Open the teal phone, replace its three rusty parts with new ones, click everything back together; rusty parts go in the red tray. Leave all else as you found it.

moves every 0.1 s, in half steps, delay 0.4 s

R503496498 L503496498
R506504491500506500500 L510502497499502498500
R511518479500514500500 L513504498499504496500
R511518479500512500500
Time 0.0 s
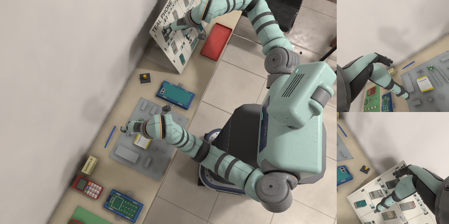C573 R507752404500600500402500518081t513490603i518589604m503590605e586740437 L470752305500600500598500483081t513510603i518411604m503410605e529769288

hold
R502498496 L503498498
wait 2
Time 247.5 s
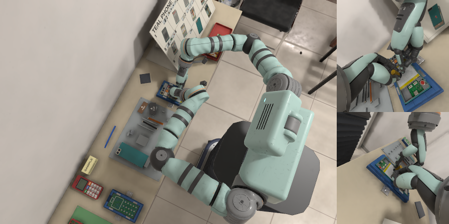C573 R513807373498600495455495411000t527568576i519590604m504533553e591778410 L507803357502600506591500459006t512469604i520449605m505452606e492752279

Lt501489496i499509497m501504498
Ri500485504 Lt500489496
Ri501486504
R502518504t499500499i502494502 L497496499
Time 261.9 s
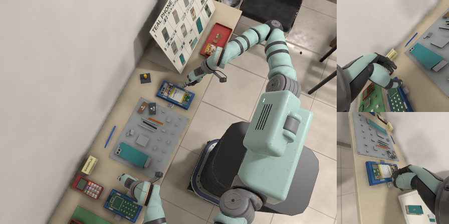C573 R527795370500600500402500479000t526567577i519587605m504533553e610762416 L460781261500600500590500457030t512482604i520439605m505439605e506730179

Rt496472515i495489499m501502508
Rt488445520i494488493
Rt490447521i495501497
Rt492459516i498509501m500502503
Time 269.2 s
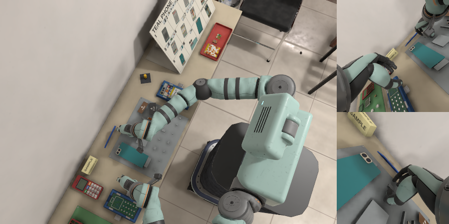C573 R451812316496600502407496537014t514521590i514558592m505536563e534770354 L460782260500600500590500457030t512482604i520439605m505439605e506730179

R504492500
R504488498
R506480499
R511476504e496490511
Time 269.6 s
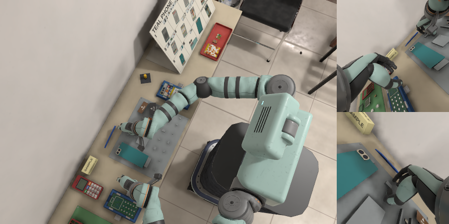C573 R452812318496600502407496537014t514521590i514558592m505536563e535771356 L460782260500600500590500457030t512482604i520439605m505439605e506730179

R522478514e504496527
R532484523
R525490517
hold
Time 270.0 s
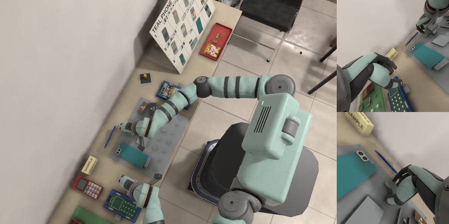C573 R452809318496600502407496537014t514521590i514558592m505536563e535770356 L460782260500600500590500457030t512482604i520439605m505439605e506730179

hold
hold
R503496501
R503498503498498501500
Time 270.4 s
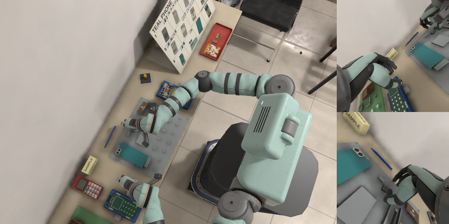C573 R457807321496600502407495537014t514521590i514558592m505536563e536771362 L460782260500600500590500457030t512482604i520439605m505439605e506730179

R503510501498484501500
R503522501498472501500
R504520500498480501500
R504510500
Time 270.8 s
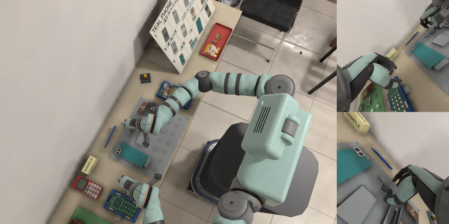C573 R457807321496600502407496537014t514521590i514558592m505536563e536771362 L459782260500600500590500457030t512482604i520439605m505439605e506730179

R503504501
hold
R503498501
hold
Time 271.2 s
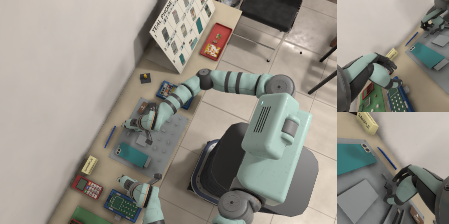C573 R457811321495600500403496524014t514521590i514558592m505536563e538773366 L460782260500600500590500457030t512482604i520439605m505439605e506730179

hold
Rt501503500i500497500
Rt501505500i501495500
Ri501495500
Ri500495500
Rt500502500i500495500
